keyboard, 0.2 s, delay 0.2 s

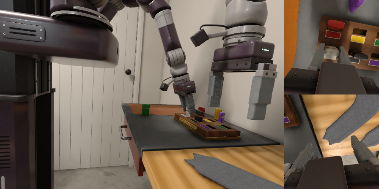R 191 47 294, 0 100 0, 23 0 -97, 94. L 209 120 599, 37 93 8, 22 0 -98, 35. Base. Camera 978, 1 12 99, 100 -7 0

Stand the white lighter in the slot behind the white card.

L> a1 w1 z13
